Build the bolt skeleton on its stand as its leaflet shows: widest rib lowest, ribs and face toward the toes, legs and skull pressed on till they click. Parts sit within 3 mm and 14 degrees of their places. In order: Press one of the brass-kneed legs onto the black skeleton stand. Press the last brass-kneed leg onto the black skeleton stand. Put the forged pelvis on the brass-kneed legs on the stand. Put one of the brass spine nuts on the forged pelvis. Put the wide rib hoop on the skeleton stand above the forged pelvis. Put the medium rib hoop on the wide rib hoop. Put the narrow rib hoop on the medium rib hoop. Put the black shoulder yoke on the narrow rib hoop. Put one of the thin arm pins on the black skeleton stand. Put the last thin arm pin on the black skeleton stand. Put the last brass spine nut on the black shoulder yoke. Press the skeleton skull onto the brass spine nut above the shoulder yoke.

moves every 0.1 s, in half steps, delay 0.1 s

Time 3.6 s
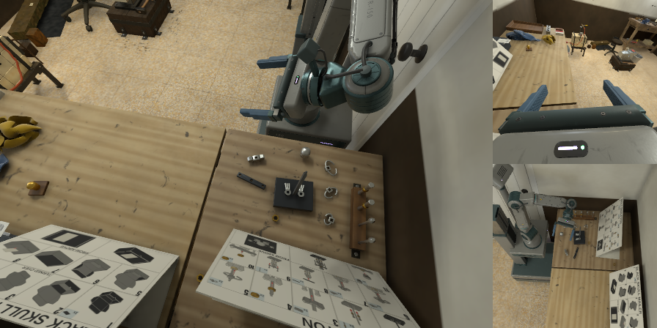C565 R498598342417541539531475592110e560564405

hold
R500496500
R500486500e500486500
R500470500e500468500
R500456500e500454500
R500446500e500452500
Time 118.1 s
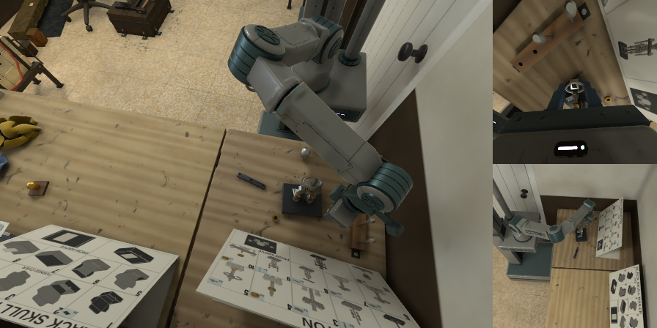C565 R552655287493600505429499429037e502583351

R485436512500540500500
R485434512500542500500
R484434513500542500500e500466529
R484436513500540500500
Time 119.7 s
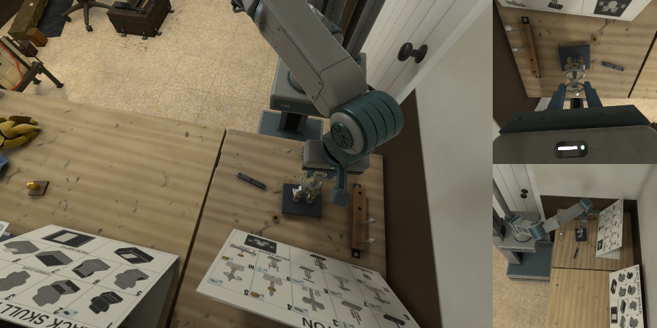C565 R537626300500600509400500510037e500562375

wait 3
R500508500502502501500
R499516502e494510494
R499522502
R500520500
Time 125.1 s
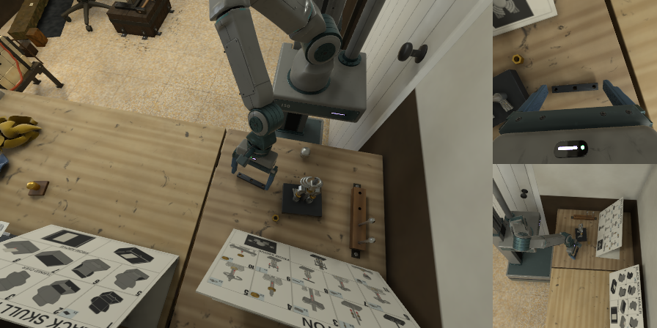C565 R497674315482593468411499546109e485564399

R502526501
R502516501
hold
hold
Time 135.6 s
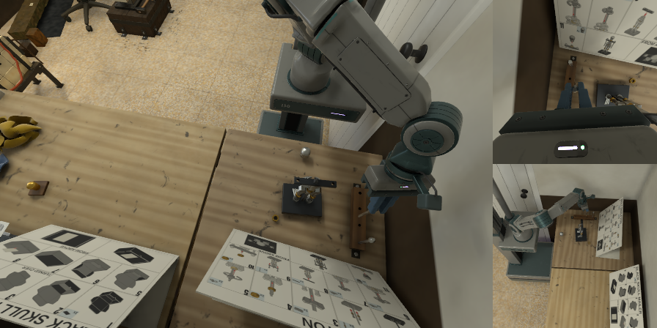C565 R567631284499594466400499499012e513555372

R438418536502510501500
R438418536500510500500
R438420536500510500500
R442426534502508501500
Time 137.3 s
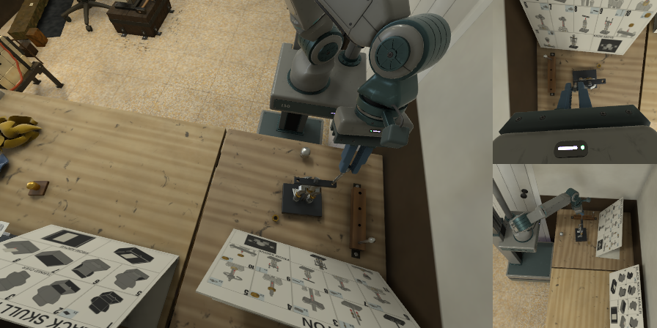C565 R547610296496594467400499509013e507548393

hold
hold
R500518500
R500536500
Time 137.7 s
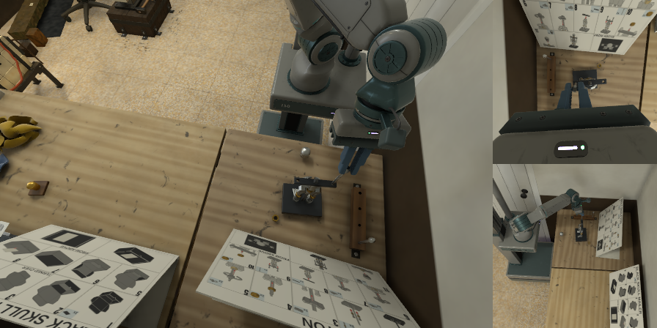C565 R547612296496594467400499509013e507548393

R500548500
R500546500e490510486
R500546500
R500548500
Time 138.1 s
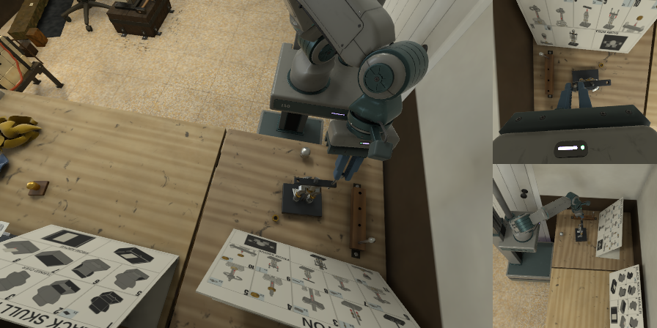C565 R547622296496594467400499509013e506550390

R500546500
R500544500
R498534499
R499524502
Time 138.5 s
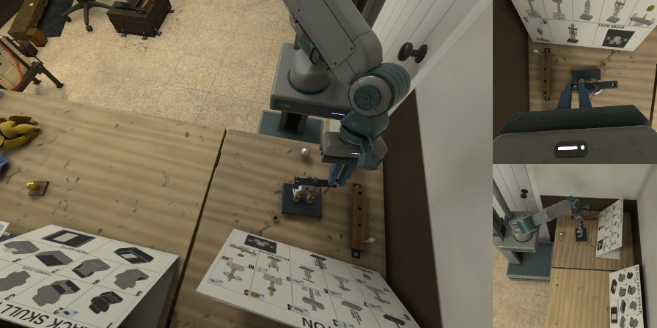C565 R547631296496594467400499509013e505551388

R501512503
hold
R500500500
hold
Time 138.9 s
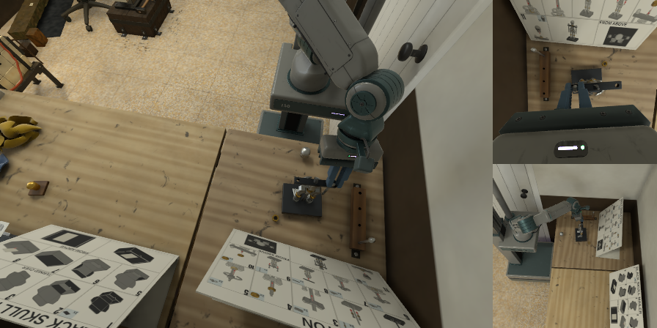C565 R547632296496594467400499509012e505551388

hold
R500500500500500500514
R500500500500500500509
hold
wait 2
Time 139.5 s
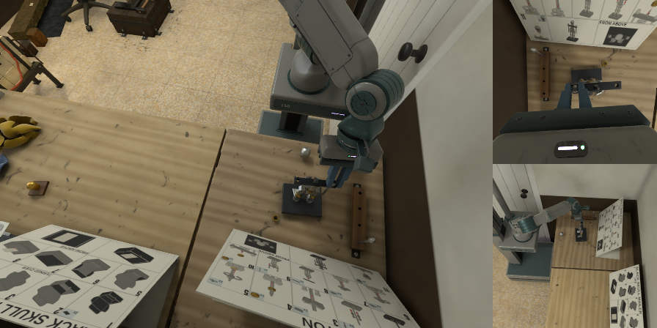C565 R547632296496594467400499509021e505551388

hold
hold
hold
R501476506
R503454509
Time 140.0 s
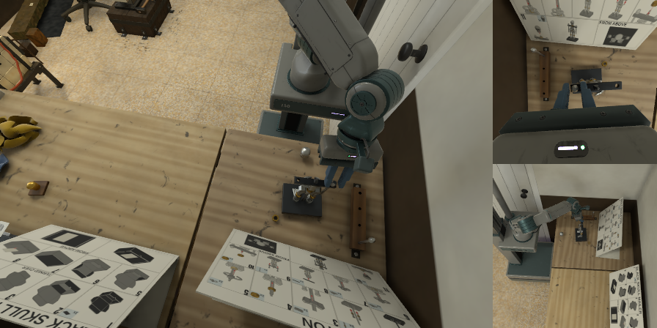C565 R547631297496594467400499509021e505551388

R514450497500502500500
R528468475500504500503
R546502449500506500500
R555528433500506500500
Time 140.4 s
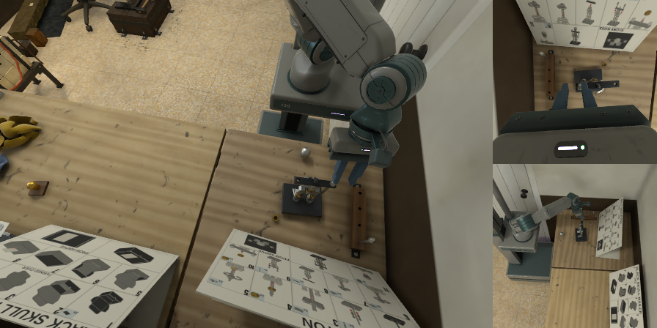C565 R552624293495594467401499512024e509549385

R559546428499506502500
R558548426497508501500e535536406
R559548428497508501500
R557548427497508501504
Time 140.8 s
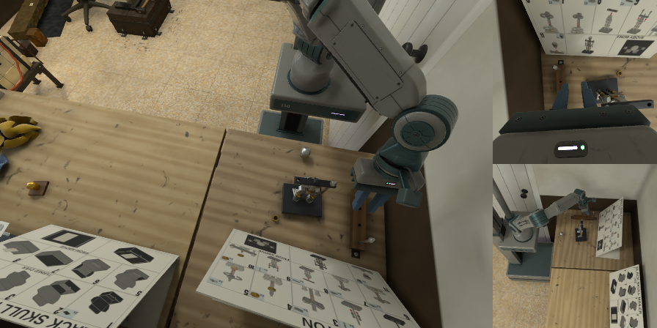C565 R564633278493594466401499516024e517556366

R554552432497506501500
R548554441497506501500
R530554462
R513546480
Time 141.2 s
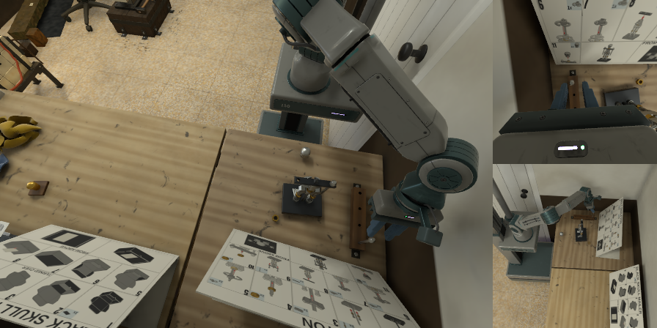C565 R573644266491594466402498520028e524565352

R502528494
R500512500
hold
hold
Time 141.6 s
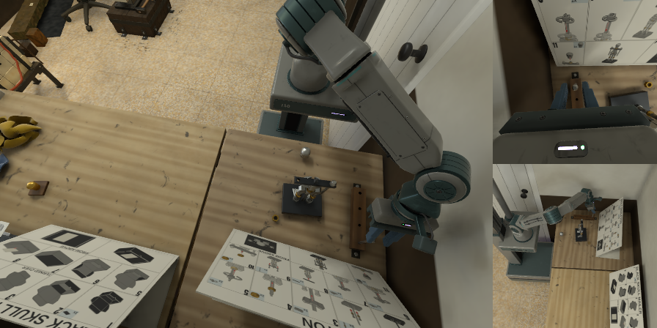C565 R573648266491593465402498520028e525566350

hold
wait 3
R500512500
R500524500
R500532500
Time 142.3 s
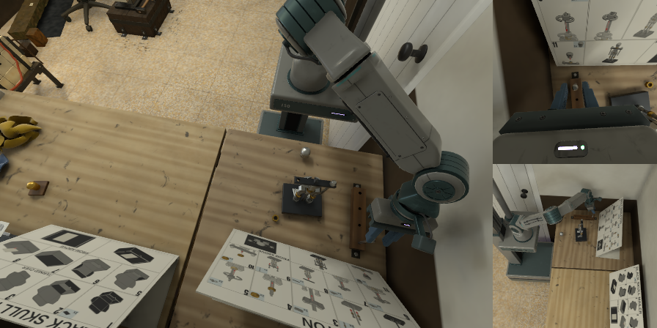C565 R573650266491593465402499520028e525567350

R500530500498502499500
R500518500
hold
R500500500
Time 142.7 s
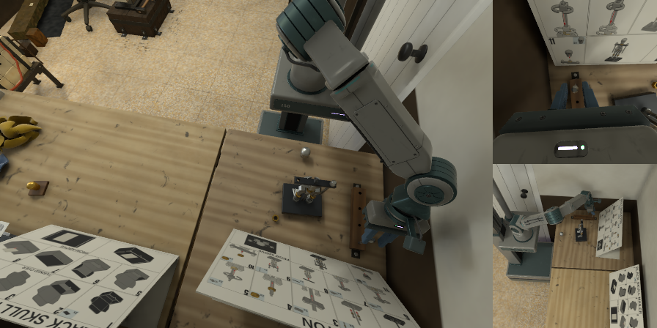C565 R573654266492593465402499521028e525568349

R499500502500500500472
hold
hold
hold
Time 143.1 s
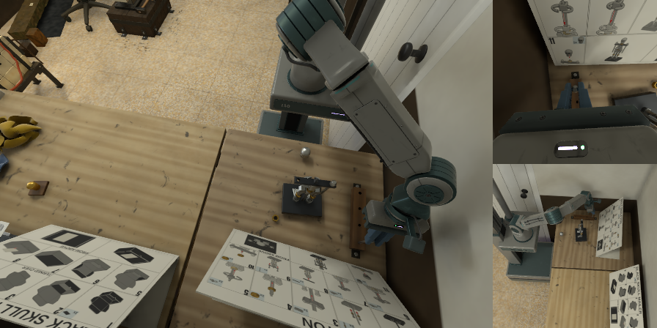C565 R573654266492593465402499521012e525568349

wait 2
R500472500
R496444502e492486516
R481422511500498500500e483472534
R462420525500496500500e473464549
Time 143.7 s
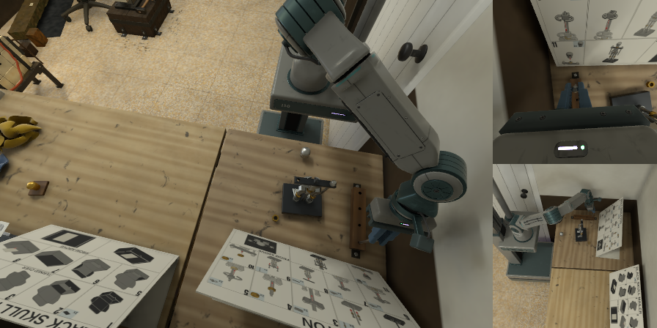C565 R572645267492593465402499521012e523565352

R442418538500496500500
R432422549500496500500
R426424552502496501500
R424426551502494501500
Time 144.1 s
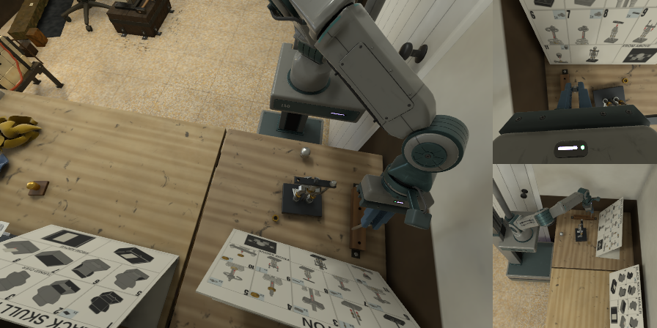C565 R560629275493593464402499518012e516555368

R422430554
R419434555500496500500
R417438558500494500500e459482588
R415440557500494500500
